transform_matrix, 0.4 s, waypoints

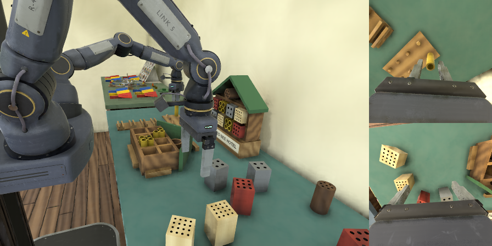R 423 -346 936, 0 0 -100, -1 100 0, 110. L 633 392 873, 0 0 -100, 70 72 0, 40. Base. Camera 223 -758 1201, 36 87 -35, 93 -36 4
right matrix: -1.000 -0.010 -0.003 0.423 -0.010 1.000 0.004 -0.346 0.003 0.004 -1.000 0.936; gripper: 0.110
left matrix: -0.715 0.699 0.001 0.633 0.699 0.715 0.001 0.392 -0.001 0.001 -1.000 0.873; gripper: 0.040
base: 0.000 0.000 0.000

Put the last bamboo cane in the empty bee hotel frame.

right matrix: -1.000 -0.010 -0.002 0.423 -0.010 1.000 0.004 -0.346 0.002 0.004 -1.000 0.937
left matrix: -0.715 0.699 0.001 0.633 0.699 0.715 0.000 0.392 -0.001 0.001 -1.000 0.863; gripper: 0.016
base: 0.000 0.000 0.001
